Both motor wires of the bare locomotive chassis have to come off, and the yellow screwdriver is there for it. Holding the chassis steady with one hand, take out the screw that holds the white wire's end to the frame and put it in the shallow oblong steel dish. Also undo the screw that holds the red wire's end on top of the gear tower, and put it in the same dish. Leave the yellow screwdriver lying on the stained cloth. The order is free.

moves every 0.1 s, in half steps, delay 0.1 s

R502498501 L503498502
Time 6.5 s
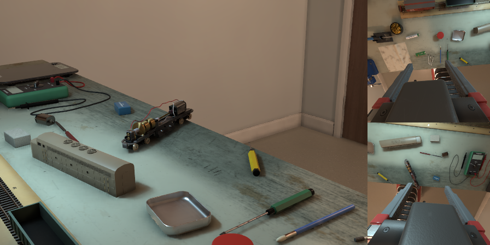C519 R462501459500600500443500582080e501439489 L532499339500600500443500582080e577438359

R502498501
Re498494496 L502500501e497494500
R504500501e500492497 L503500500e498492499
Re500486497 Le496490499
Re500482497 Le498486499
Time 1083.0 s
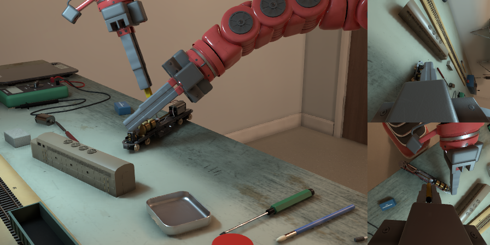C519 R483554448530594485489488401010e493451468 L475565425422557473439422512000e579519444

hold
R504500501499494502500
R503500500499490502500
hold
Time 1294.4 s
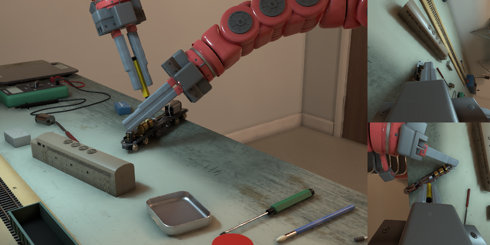C519 R481554449529594484413519454010e493454476 L475565425422557473439422512000e578518444

hold
R504498501
hold
hold
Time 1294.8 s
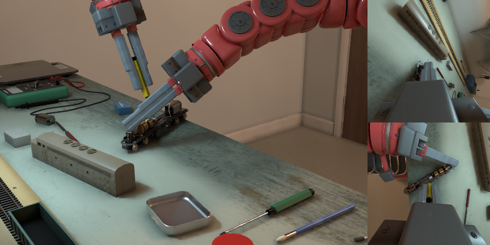C519 R481554449529594484413519454010e493454476 L475565425422557473439422512000e578518444

hold
hold
hold
hold
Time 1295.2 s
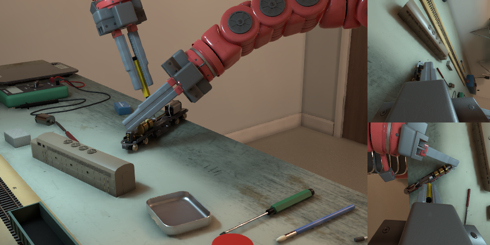C519 R481554449529594484413519454010e493454476 L475565425422557473439422512000e578518444

hold
R504500498
hold
hold
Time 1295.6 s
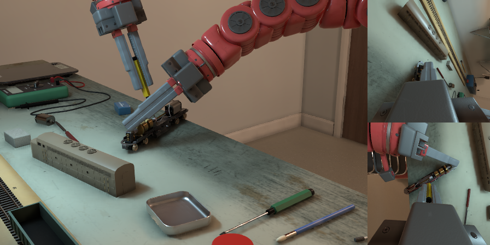C519 R481554449529594484413519454010e493454476 L475565425422557473439422512000e578518444

hold
R504500498504512498500
R504500498507522498500
R503500500505520497500
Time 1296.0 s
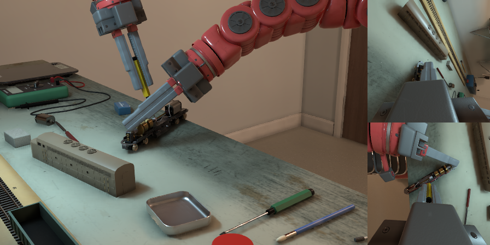C519 R482554449529594484413520455010e493454476 L475565425422557473439422512000e578518444

R502500497504512498500
hold
hold
R504500498
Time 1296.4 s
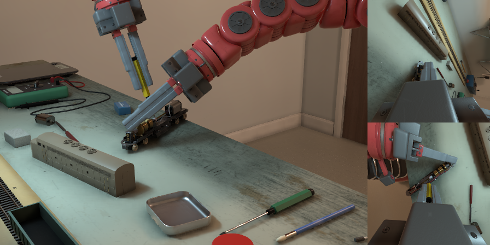C519 R481554449529594484410522464010e492453475 L475565425422557473439422512000e578518444

hold
R504500498500504500500
R504500498504516498500
R503500500505522497500
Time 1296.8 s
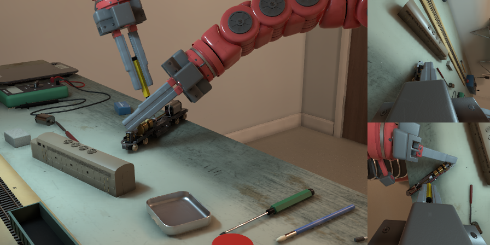C519 R481554449529594485409522464010e492453475 L475565425422557473439422512000e578518444

R504500498505520497500
hold
hold
hold
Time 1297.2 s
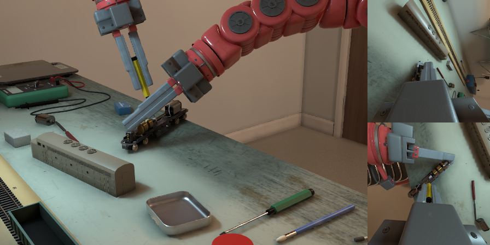C519 R481554449529594484407525474010e492453475 L475565425422557473439422512000e578518444

hold
hold
R502500497504512498500
R504500498507522498500
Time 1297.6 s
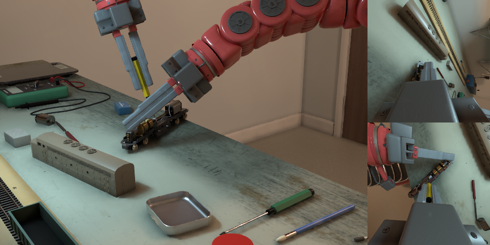C519 R482554449529594484406525475010e492453475 L475565425422557473439422512000e578518444

R504500498507522498500
hold
hold
hold
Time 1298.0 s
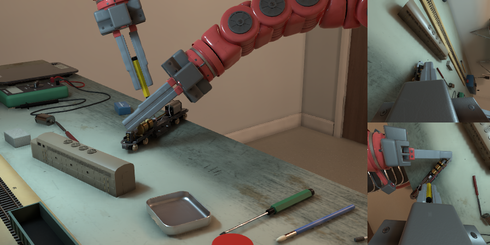C519 R482554449529594484405527485010e492452474 L475565425422557473439422512000e578518444

hold
R504500498504512498500
R503500500505522497500
R503500500505522497500
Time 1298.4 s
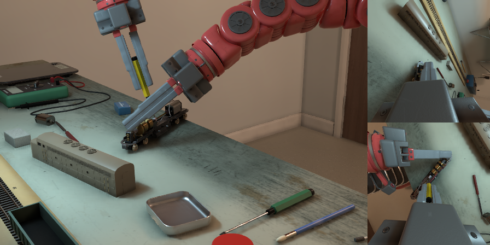C519 R482554449529594484404527489010e492452474 L475565425422557473439422512000e578518444

hold
hold
hold
hold
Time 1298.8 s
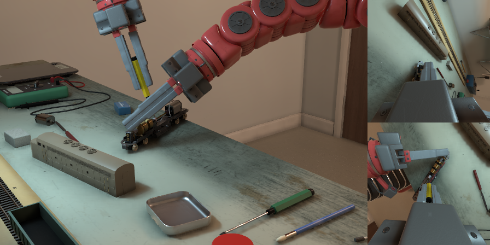C519 R482554449529594483404529497010e492452474 L475565425422557473439422512000e578518444

hold
R504500498506512499500
R502500497508522496500
R502500497508520496500
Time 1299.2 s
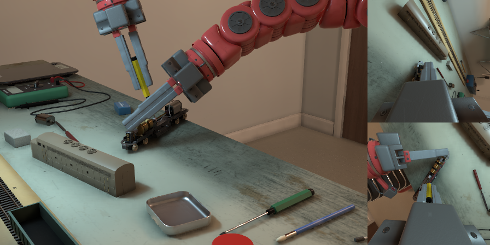C519 R482554449529594484404529498010e492452474 L475565425422557473439422512000e578518444

hold
hold
hold
hold
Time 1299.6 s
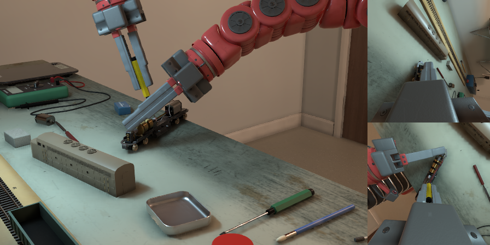C519 R481554449529594484405531508010e492452473 L475565425422557473439422512000e578518444

R501498498
R501496498
R498494499
R497492500
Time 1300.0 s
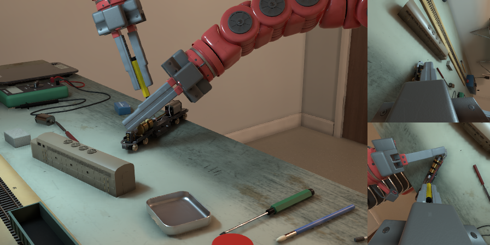C519 R481554449529594484405531508010e492452473 L475565425422557473439422512000e578518444

R496492502
R499494502
hold
hold
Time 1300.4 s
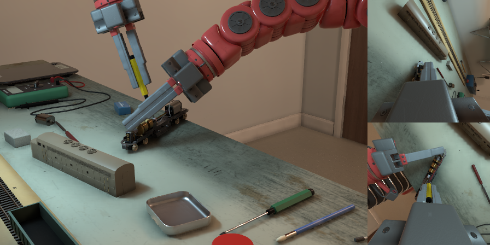C519 R481554449529594484405531508010e491451473 L475565425422557473439422512000e578518444

R504496498502504501500
R501496498503508500500
R503496500503510500500
R503498500504510498500
R503498500504512498500
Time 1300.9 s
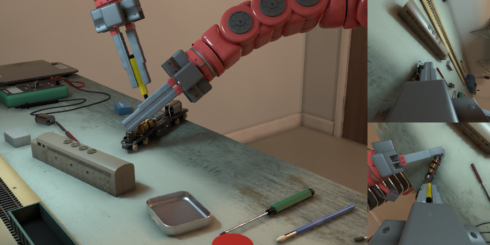C519 R481553449529595484405531511010e491451473 L475565425422557473439422512000e578518444

R503498500504510498500
R502498501501508498500
hold
R503498500500502500500
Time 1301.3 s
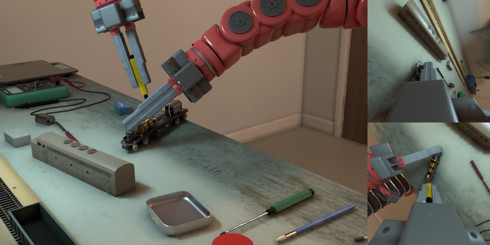C519 R481554449529595485407531517010e491451473 L475565425422557473439422512000e578518444

hold
hold
R504496498499496502500
R506496499499494502500
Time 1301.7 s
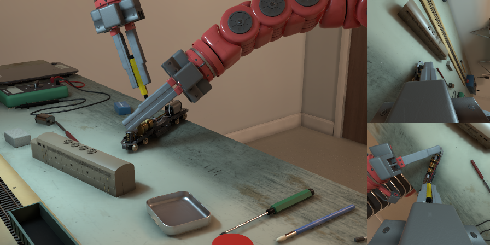C519 R481554449529594484407531518010e491451473 L475565425422557473439422512000e578518444

R506498502496492502500e503506510
R506500499497490500500
R506502499497490500500
R505500497497490500500
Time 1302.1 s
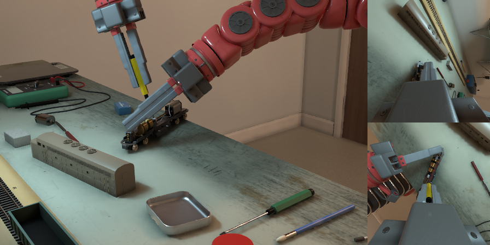C519 R481554449528595484406531514010e492451474 L475565425422557473439422512000e578519444

R504500498496492502500
R504498498498494503500
R503498500499496502500
hold
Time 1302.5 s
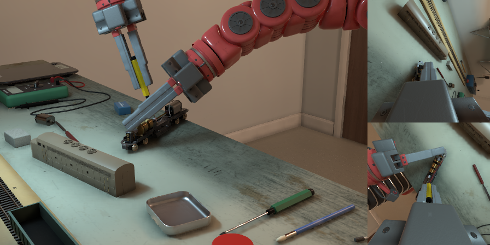C519 R481554449529594484405530509010e492452474 L475565425422557473439422512000e578519444

R503498500
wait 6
R503498500
hold
hold
hold
R503498500
hold
hold
hold
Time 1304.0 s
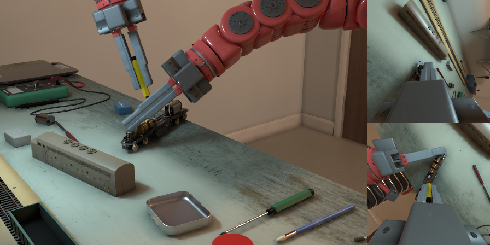C519 R481554449529594484405530508010e492452474 L475565425422557473439422512000e578519444

R503498500
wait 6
R504498498
hold
hold
hold
hold
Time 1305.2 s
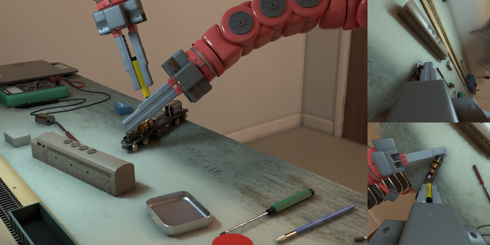C519 R482554449529594484405530508010e492452474 L475565425422557473439422512000e578519444

hold
R501500498
hold
hold
hold
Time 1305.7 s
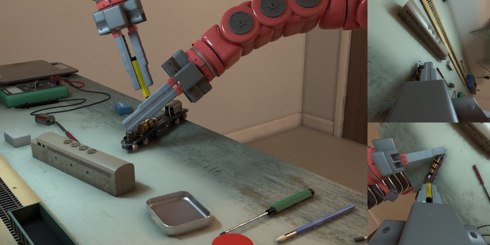C519 R482554449529594484405530508010e492452474 L475565425422557473439422512000e578519444

hold
hold
hold
hold
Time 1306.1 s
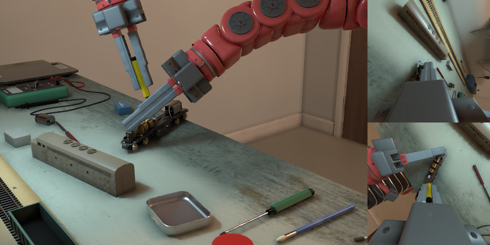C519 R481554449529594484405530508010e492452474 L475565425422557473439422512000e578519444

R504500498496488502500
R503500500492476504500
R503500500492478504500
R504500498495486503500
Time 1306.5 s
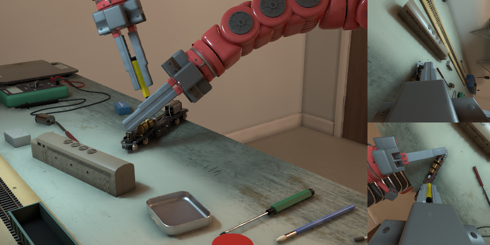C519 R481554449529594484405530502010e492452474 L475565425422557473439422512000e578519444

hold
hold
hold
R501500498496486502500
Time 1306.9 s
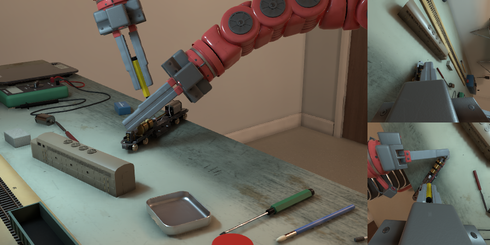C519 R482554449529594484404528496010e492452474 L475565425422557473439422512000e578519444

R501500498492476504500
R503500500492478504500
R503500500
R504500498499494502500
